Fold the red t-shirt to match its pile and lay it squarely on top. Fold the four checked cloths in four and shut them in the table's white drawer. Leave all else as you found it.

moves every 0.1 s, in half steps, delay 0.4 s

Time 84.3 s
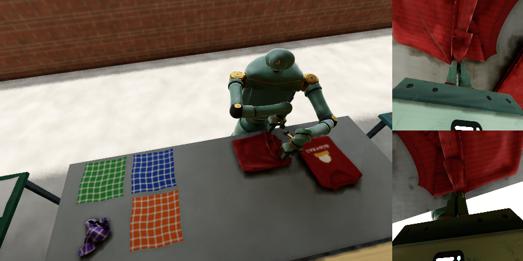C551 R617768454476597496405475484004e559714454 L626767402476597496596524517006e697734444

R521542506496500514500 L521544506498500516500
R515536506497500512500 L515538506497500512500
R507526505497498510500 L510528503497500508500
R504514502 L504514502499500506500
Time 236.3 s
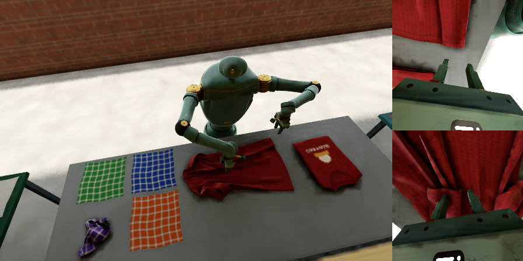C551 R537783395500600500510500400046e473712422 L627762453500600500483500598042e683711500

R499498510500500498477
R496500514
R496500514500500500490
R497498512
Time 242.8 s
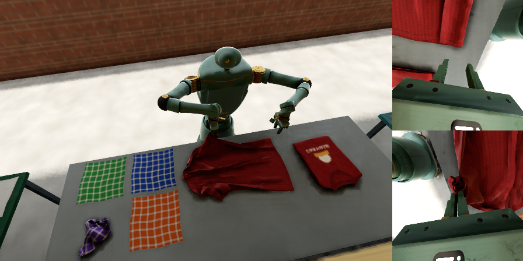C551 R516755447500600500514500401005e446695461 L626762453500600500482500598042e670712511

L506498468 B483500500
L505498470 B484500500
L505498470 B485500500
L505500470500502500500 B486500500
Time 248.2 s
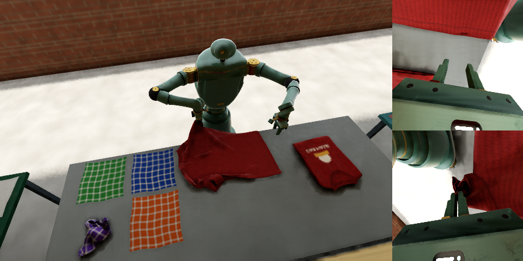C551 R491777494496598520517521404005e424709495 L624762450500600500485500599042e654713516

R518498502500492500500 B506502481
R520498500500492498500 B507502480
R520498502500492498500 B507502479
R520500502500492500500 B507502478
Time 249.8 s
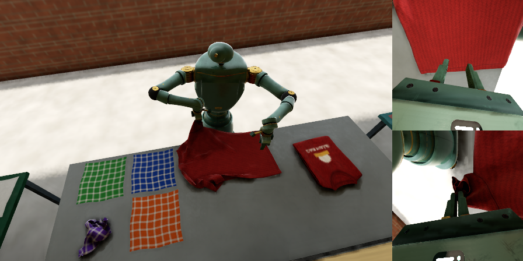C551 R491777494496598520517521404005e424708496 L591762421500600500510500599042e637713477

R520498502500492500500 B506502480
R518500504500492500500 B506501482
R516500504500494500500 B505501484
R514500502500494500500 B505501486
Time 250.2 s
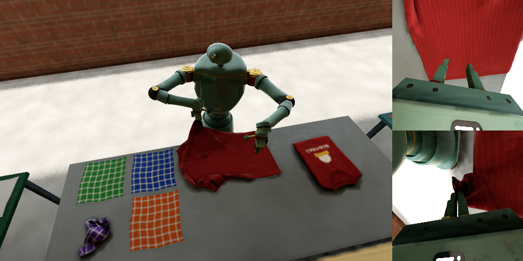C551 R491777494497598520516521404005e424708496 L582762414500600500517500599042e631713467

R512498501e515492490 B504501487
R510498501500496500500 B504501489
R508498501 B503501491
R506498501500498500500 B502501494
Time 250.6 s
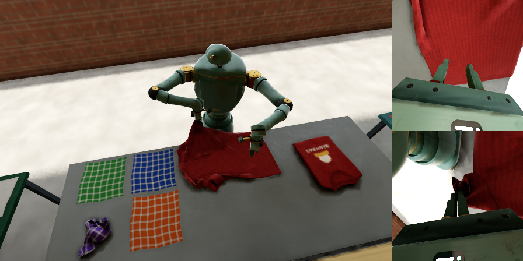C551 R491777494496598520516521404005e424708497 L574762410500600500521500598042e626713461

R504500502500498500500 B501501496
hold
hold
R500498500
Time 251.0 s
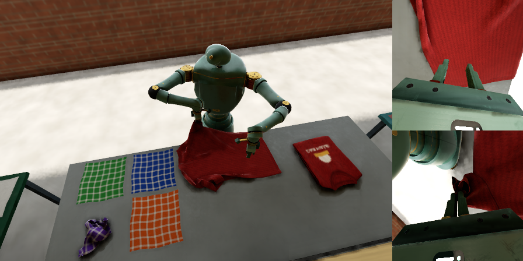C551 R490777494496598520516521403005e424707497 L570762408500600500524500597042e624713457

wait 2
L500492496500494500500
L501486490500486500500
L502478484500478500500
L502472480500474500500
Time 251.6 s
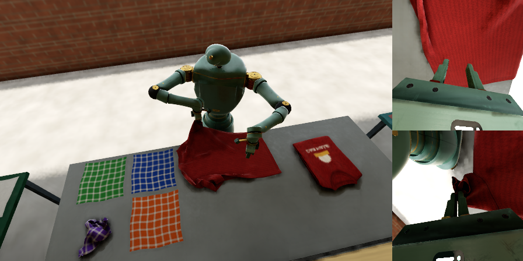C551 R491777494496598520516521403005e424707497 L570762407500600500524500597042e623713457

L501468478500472500500
L501468476500470500500
L503468476500470500500
L503470478498470500500
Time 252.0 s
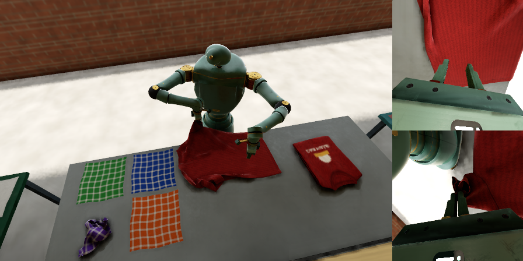C551 R491777494496598520516521403005e424707497 L570758404500600500511500599042e621711456

L502474482498476500500
L502482486500484500500
L501490492500492500500
hold
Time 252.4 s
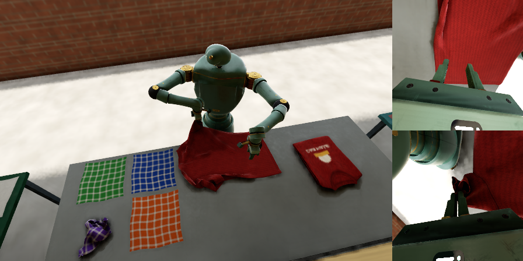C551 R491777494496598520516521403005e424707497 L571752399500600500489500599042e617706455

L500498502
hold
L502502500
L503516494
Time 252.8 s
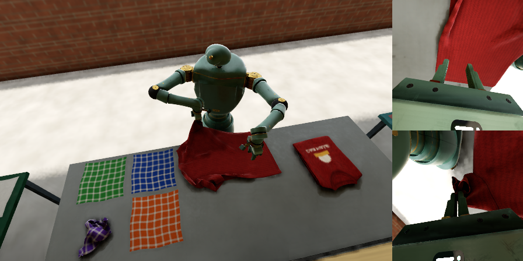C551 R491777494496598520516521403005e424707497 L571750397500600500481500598042e615705454

L506536487
L509560477
L512578469500500500497
L512586469
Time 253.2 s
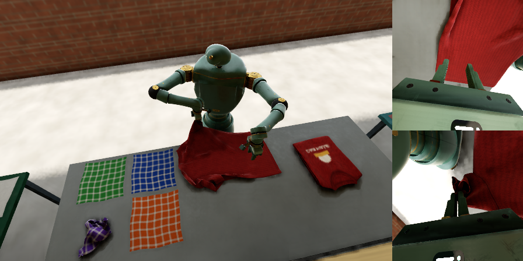C551 R491777494496598520516521403005e424707497 L571750397500600500481500598042e615706454

L509588473
L506590479
L506588483
L505574489
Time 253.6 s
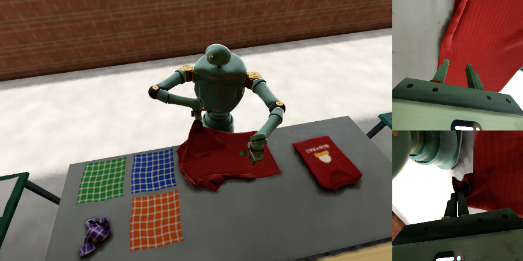C551 R491777494496598520516521403005e424707497 L573766391500600501481499598039e611714452

L503554492
L500526498
L500508500
hold
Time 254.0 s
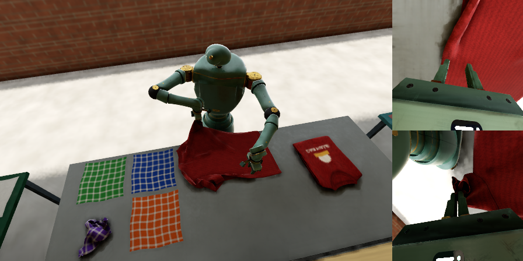C551 R491777494496598520516521403005e424707497 L574784387500600501481499598039e606724452

hold
hold
L500500500
L500502500
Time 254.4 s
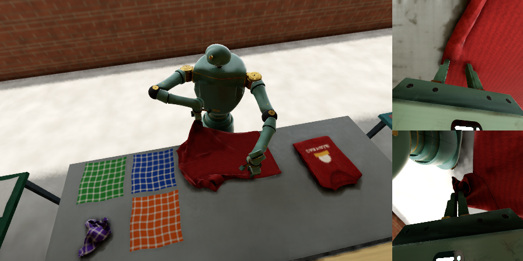C551 R491777494496598520516521403005e424707497 L574788387500600500481500598039e605726452

L500504502
L500504502
L500504502
L500506502498500500493
hold
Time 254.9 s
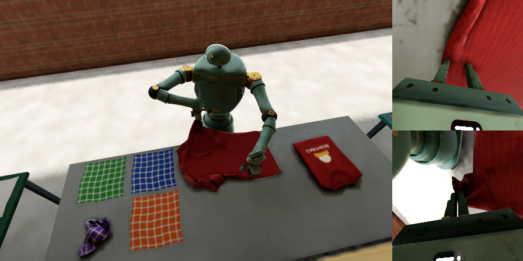C551 R491777494496598520516521403005e424707497 L574788386500600500481500598039e605726452

L502504500
L502504500
L502504500500500498496
hold
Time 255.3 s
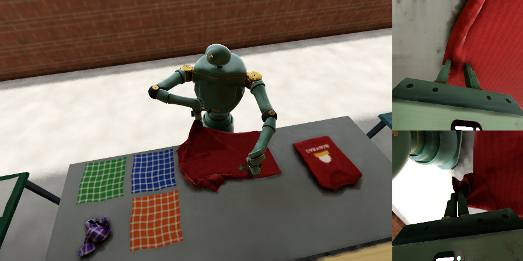C551 R491777494496598520516521403005e424707497 L574789387500600499481501598032e606726452

L502504500500500500494
hold
L502504500500500500496
hold
